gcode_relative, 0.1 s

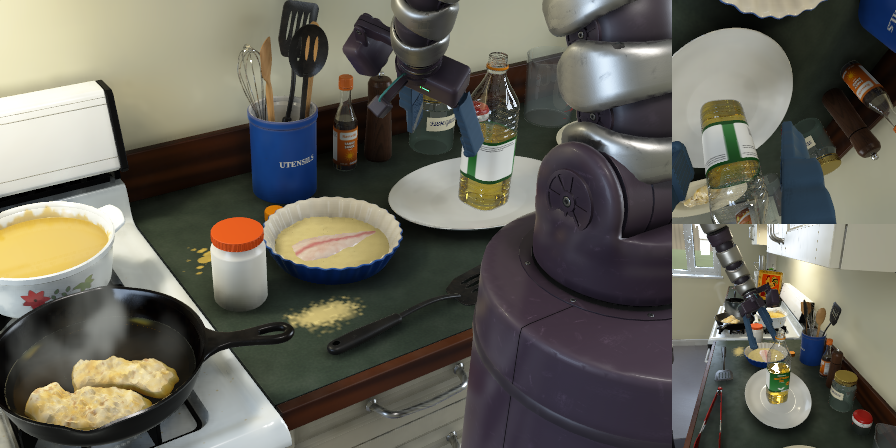R 614 -197 186, 47 -38 -79, 82 51 25, 89. Camera -403 570 746, 74 -44 -51, -51 -86 1

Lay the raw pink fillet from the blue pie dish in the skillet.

G91 G1 X-1.0 Y14.5 Z-4.8 A3.7 B-1.5 C0.1 S86.7
